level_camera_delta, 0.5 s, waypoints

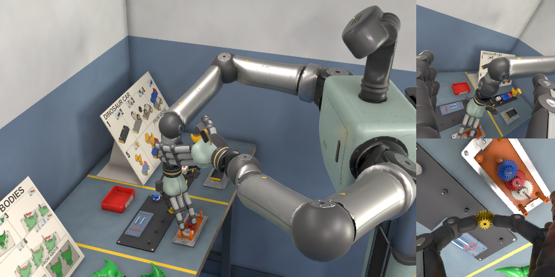R -94 1051 1338, 1 100 -1, 57 -1 -82, 17, tips 0 -19 129, 23 87 140, 0 16 131, -23 89 139. L -50 673 1167, -61 7 79, 73 -33 60, 126, tips 0 76 145, 23 -74 147, 0 -74 147, -23 -74 147. Camera 1118, 1 50 86, 100 -2 0

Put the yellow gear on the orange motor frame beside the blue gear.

R562505516500442499485t500503499i500500500m500496498r500497502 L500500500
